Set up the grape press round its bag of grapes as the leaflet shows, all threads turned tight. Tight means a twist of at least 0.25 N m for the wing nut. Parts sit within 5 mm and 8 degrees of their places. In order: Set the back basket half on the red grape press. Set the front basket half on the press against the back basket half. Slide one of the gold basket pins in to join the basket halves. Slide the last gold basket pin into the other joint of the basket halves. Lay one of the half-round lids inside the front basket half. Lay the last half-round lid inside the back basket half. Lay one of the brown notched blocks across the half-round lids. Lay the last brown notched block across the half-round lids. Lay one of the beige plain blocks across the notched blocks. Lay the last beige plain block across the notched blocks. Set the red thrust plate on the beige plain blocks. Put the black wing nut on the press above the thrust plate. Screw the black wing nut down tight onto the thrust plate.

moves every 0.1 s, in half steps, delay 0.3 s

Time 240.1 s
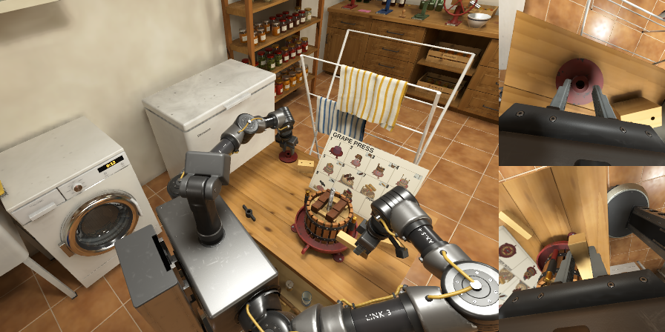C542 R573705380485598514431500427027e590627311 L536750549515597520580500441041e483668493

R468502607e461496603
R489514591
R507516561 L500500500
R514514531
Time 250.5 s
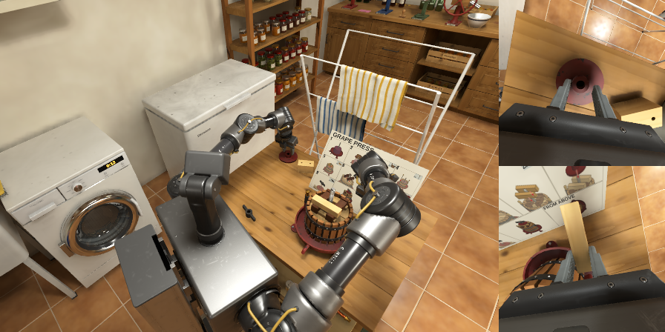C542 R601719424515598514570500428027e574633355 L536750549515597520580500441041e483668492

R461456524500414500500
R461456524499414502500e476486516
R459460519499414502500
R452466513500412500500
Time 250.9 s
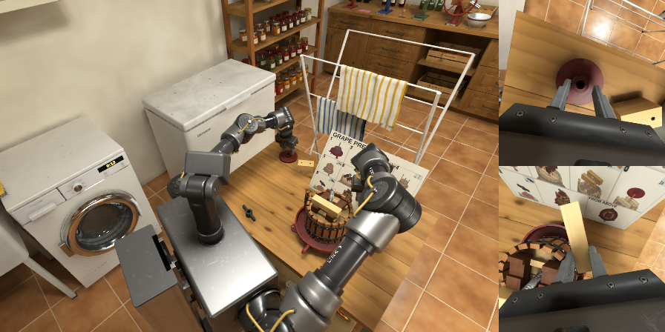C542 R593710429504598521599500484027e570626354 L536750549515597520580500441041e483668492

R447478497500422500500e480482504
R443492481500438500500e495482488
R450508470501458502500
R467512471499478502500
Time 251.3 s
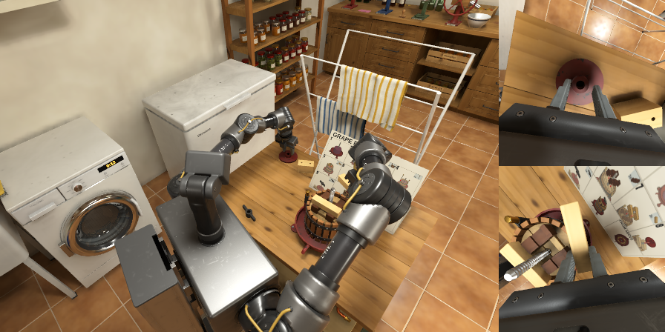C542 R584702433491598518589500546027e565623358 L536750549515597520580500441041e483668492

R481512480
R488508490500498500500
R495504496
hold
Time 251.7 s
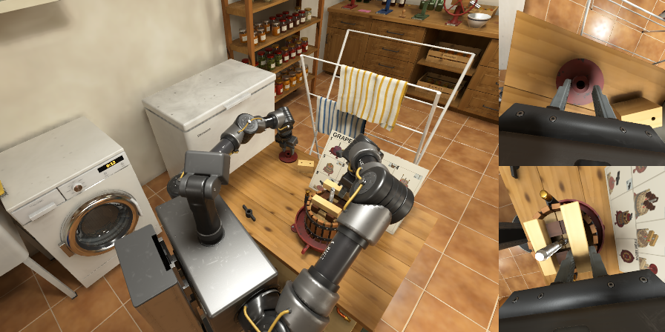C542 R574702428485598514569500572027e565619355 L536750549515597520580500441041e483668492

hold
hold
hold
hold
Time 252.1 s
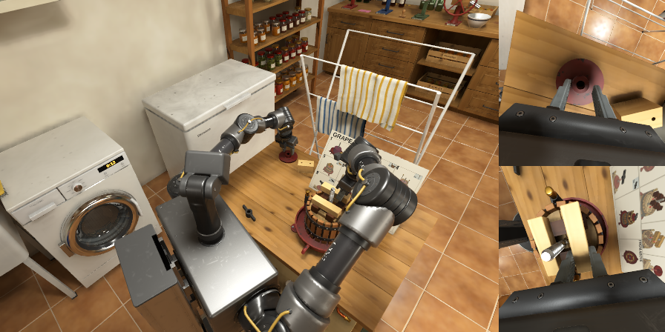C542 R573703427485598514568500573027e566619353 L536750549515597520580500441041e483668492

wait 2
R499500498
R497500495
R498500493
R498500491
R500504494501500502500
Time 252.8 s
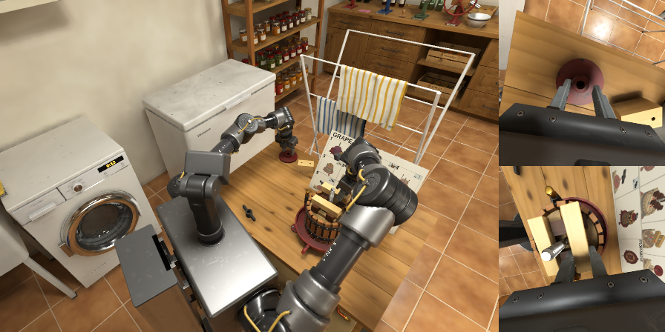C542 R573703427485598514568500573027e566619353 L536750549515597520580500441041e483668492

R501506496
R501508498
R498508499
R498510499
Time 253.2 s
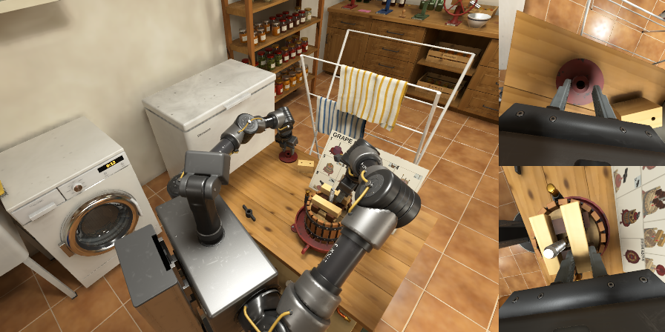C542 R572704426484598515568500573027e567619352 L536750549515597520580500441041e483668492

R500510500
R501508498
R500508500
R500506500
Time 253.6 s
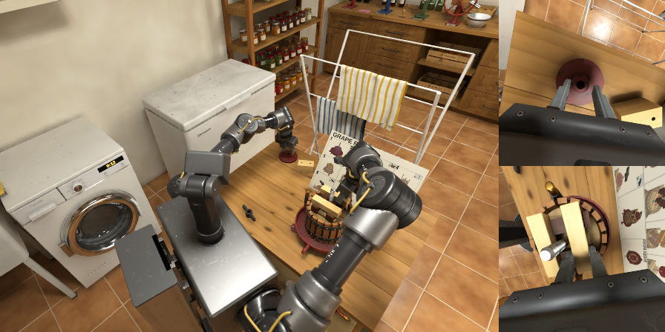C542 R572706426484598515568500573027e568620352 L536750549515597520580500441041e483668492

hold
R500500500
hold
hold
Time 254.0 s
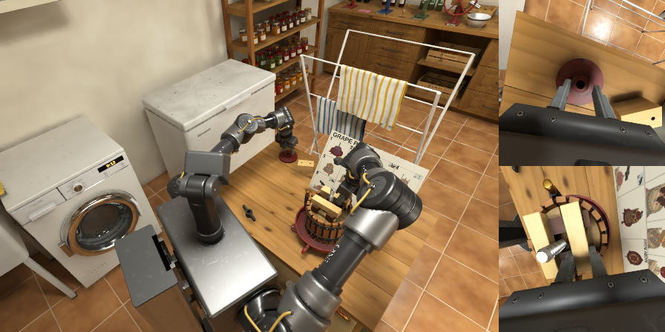C542 R572707426484598515568500573027e568621352 L536750549515597520580500441041e483668492

hold
hold
hold
R498500499500500500514
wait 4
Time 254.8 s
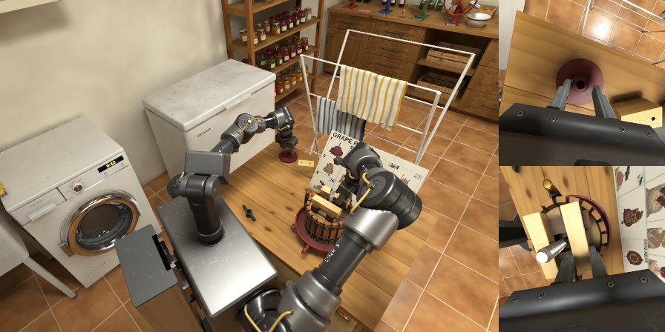C542 R572707426484598515568500573032e568621352 L536750549515597520580500441041e483668492

hold
R501492498
R501478498
R502466492501504498500
R506464479499510498500
R513466458497522497500
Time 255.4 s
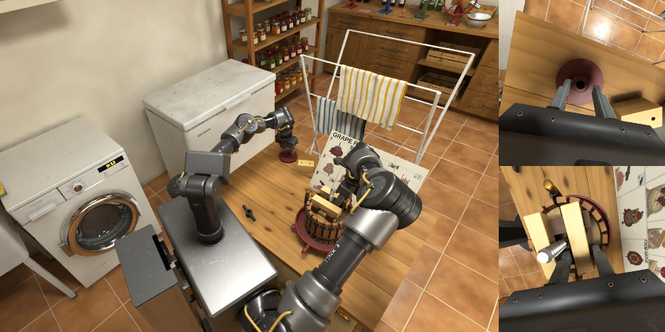C542 R572706426484598515568500573041e568620352 L536750549515597520580500441041e483668492

R520468433495536496500
R525470411493548496500
R530468394493556496500
R533468385491560495500
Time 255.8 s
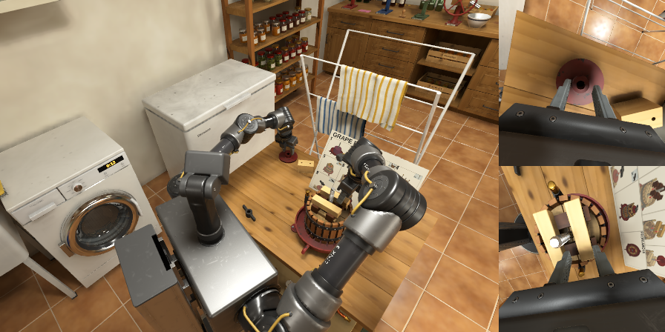C542 R574700421487598515574500567041e568615347 L536750549515597520580500441041e483668492

R532470380490562497500
R532470380488564498500
R532470380488564498500e497474411
R529470383489562501500e492476416
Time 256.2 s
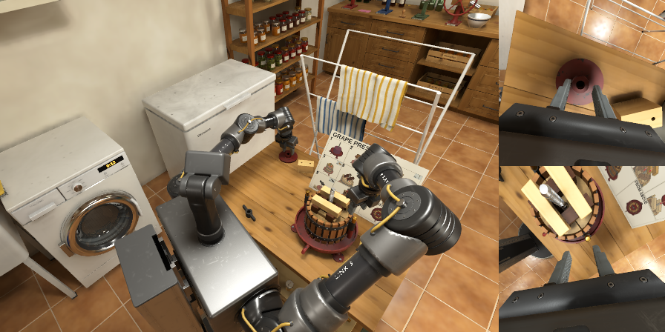C542 R580692397496599513596500529041e573607323 L536750549515597520580500440041e483668492

R529470383489560501500e498490416
R525474395489554503500
R521480410491548503500
R516484434493536502500
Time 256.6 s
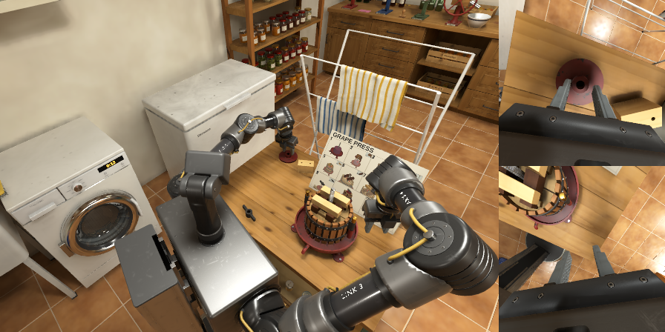C542 R586687375501600507599500488041e573603308 L536750549515597520580500440041e483668492

R512488453496524501500
R506492475496514501500
hold
hold
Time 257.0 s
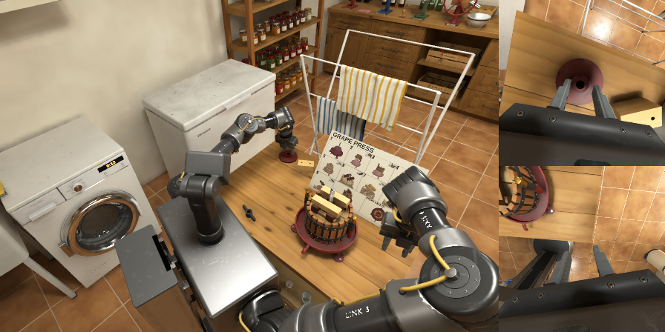C542 R591682356501600502589500455041e572603294 L536750549515597520580500440041e483668492

R500500500
hold
hold
L500500500500500500511
